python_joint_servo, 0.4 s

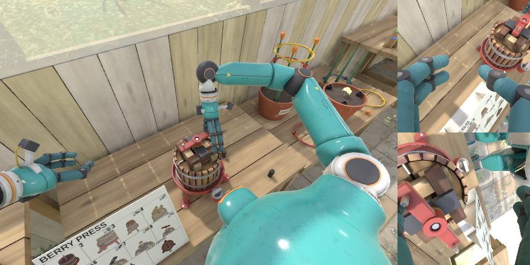R joints 99 52 -68 93 -57 98 85, 398 -88 371, -37 16 -91, -87 29 40, 126, tips 0 -85 141, 12 74 146, -12 74 146. L joints 61 113 -36 112 -40 51 -123, 448 304 492, 50 -59 -64, -77 -64 -1, 37, tips 0 28 145, 12 -26 146, -12 -26 146. Torso joints 476. Base. Camera 58 182 905, 55 -35 -75, -55 -84 -1
right.servo_j([1.734, 0.911, -1.180, 1.618, -0.993, 1.714, 1.484])
right.gripper.move(0.126)
right.move_thumb(0.000, -0.085, 0.141)
right.move_index(0.012, 0.074, 0.146)
right.move_middle(-0.012, 0.074, 0.146)
left.servo_j([1.066, 1.970, -0.634, 1.956, -0.704, 0.895, -2.152])
left.gripper.move(0.037)
left.move_thumb(0.000, 0.028, 0.145)
left.move_index(0.012, -0.026, 0.146)
left.move_middle(-0.012, -0.026, 0.146)
torso.move(0.476)
base.move(0.000, 0.000, 0.000)

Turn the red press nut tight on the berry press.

right.servo_j([1.730, 0.929, -1.180, 1.664, -0.975, 1.705, 1.523])
right.move_thumb(0.000, -0.066, 0.149)
left.servo_j([1.066, 1.979, -0.635, 1.963, -0.697, 0.891, -2.154])
left.move_index(0.012, -0.027, 0.146)
left.move_middle(-0.012, -0.027, 0.146)
